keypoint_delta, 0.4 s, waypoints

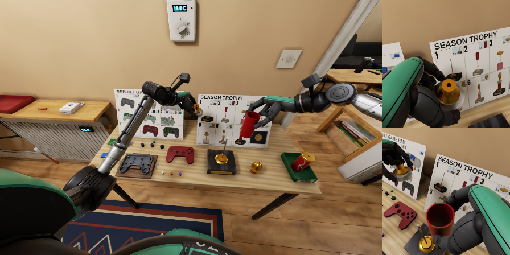R 228 316 362, -57 81 -11, -19 0 98, 40, tips 15 18 124, 24 74 126, 6 72 125, -10 42 56, -22 41 51. L 19 347 458, 58 81 -6, -10 0 -99, 34, tips 15 -13 124, 15 -79 125, 6 -45 63, -10 -43 56, -22 -42 51. Base. Camera 628, -1 70 72, 100 1 0

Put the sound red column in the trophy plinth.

R433486504505501501501501469t501514498i499491498m500494499r500500500l500500500 L500500500501499515498499485t501485498i502515498m500500500r500501500l501500500
